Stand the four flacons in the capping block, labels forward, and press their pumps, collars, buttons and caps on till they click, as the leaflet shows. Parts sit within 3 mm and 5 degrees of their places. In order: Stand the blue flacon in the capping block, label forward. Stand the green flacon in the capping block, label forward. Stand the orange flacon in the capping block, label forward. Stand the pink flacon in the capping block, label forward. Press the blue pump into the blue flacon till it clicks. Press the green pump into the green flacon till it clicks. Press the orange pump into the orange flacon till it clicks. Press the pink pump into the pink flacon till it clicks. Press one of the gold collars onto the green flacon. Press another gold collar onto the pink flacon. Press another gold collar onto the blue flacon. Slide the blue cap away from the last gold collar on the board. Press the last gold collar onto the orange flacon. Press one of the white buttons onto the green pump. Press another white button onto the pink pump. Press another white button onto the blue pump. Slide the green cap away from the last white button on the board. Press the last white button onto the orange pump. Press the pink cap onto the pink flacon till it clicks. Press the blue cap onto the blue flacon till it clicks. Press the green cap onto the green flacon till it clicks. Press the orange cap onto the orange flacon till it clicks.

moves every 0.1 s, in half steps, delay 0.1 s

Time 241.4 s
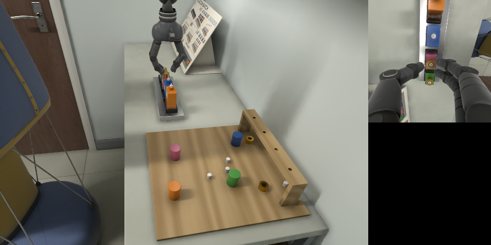C539 R491606462500600500402500482025t500475677i515523678m485523678e458487361

Rt500505500m500495500
Rt500505500i500494500m500495500
Rt500505500i500494500m500495500
Rt500505500i500494500m500495500
Rt500504499i500497499m500497499
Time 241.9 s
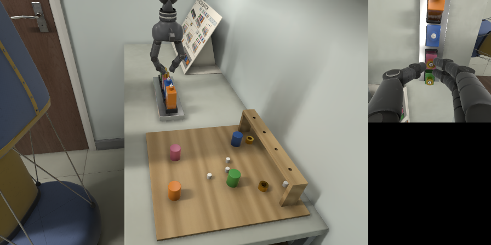C539 R491606462500600500402500482012t500482677i515516678m485517678e458487361

Rt500516493i500488495m500488495
Rt500506498i500495498m500496498
R498500501t500513494i500489496m500490496
R498504501t500493504i500505503m500504503
R498508501
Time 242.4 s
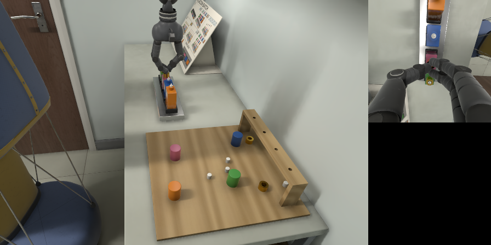C539 R491606462500600500402500482000t500494672i515507675m485508675e458487361

R498510501t500492504
R498510501i500505502m500504502
R497518500i500506502
R498526501m500505502
R498534501i500508503m500507503
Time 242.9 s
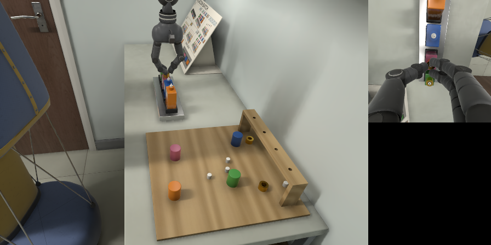C539 R491608462500600500402500482000t500486677i515508675m485509675e459488361

R498538501498498501500i500509504m500508504
Ri500511506m500509506
R501536502t500505498i500506504m500506504
Rt500511495i500500501m500500501
Rt500518492i500495499m500495499
